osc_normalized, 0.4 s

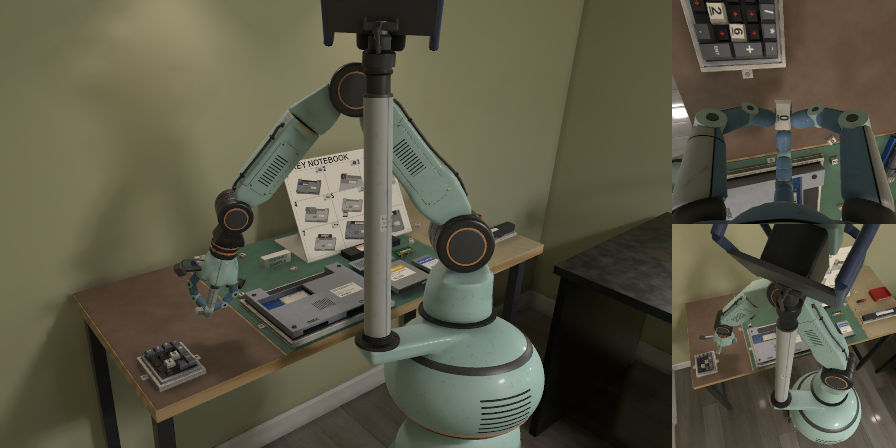R 166 506 934, 11 25 -96, 97 -24 5, 17, tips 0 -19 133, 14 9 133, -12 7 132. Base. Camera -958 622 1617, 86 -32 -39, -33 -94 3

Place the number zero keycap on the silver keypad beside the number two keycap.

[-0.398, 0.303, -0.065, -0.227, 0.088, 0.047, 0.97, 0.000, 0.000, 0.000, 0.000, 0.000, 0.000, 0.000, 0.000, 0.000, 0.000, 0.000, 0.000]
